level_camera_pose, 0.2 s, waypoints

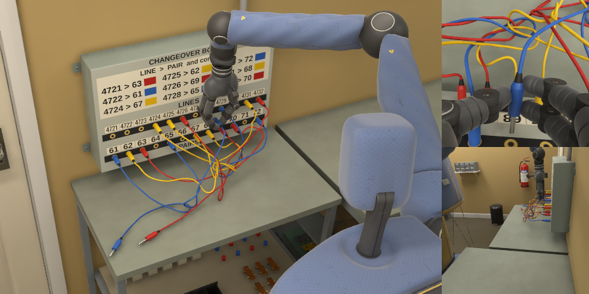R 27 1097 1606, -2 100 5, -88 0 -48, 8, tips 0 -15 176, 15 16 178, -15 16 178. Base. Camera 1312, 2 60 80, 100 -3 0
R507774651498600505412500452008t500500500i500500500m500500500 B500500500

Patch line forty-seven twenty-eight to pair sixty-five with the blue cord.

R507774651497600506412501452000t500519491i500484493m500484494
